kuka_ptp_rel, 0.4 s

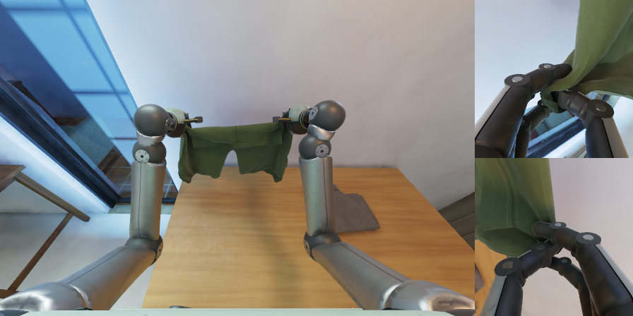R joints 31 2 -10 121 23 -97 -17, 665 -195 482, 81 8 -57, 57 7 82, 0, tips 0 -1 142, 23 -13 140, 0 12 150, -23 -8 141. L joints 29 6 -8 124 -5 -98 17, 651 207 481, 82 4 -57, -57 -4 -82, 0, tips 0 3 144, 23 10 141, 0 -14 149, -23 9 142. Torso joints 884. Base. Head 0 45. Camera 138 0 817, 70 0 -71, 0 -100 0

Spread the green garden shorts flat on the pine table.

R: PTP_REL {A1 0.01, A2 0.00, A3 -0.02, A4 -0.05, A5 0.00, A6 0.02, A7 0.01}
